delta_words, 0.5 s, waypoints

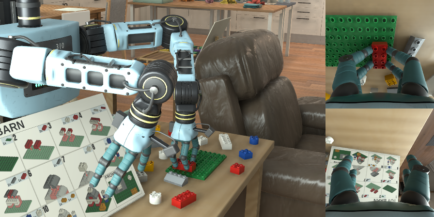R -84 424 899, -35 92 17, -43 0 -90, 112, tips 19 -66 131, 19 66 131, -19 66 131, -19 -66 131. L 70 597 1343, 0 100 1, -45 1 -89, 24, tips 19 20 129, 19 -21 130, -19 -21 130, -19 20 130. Base. Camera 626, 0 30 95, 100 -1 0

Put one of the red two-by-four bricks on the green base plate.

R right 1 tipaway 0m500500500r500500500 L down 7 tipaway 0 close 15t500473487i500543473m500543472r500458473 B500500500
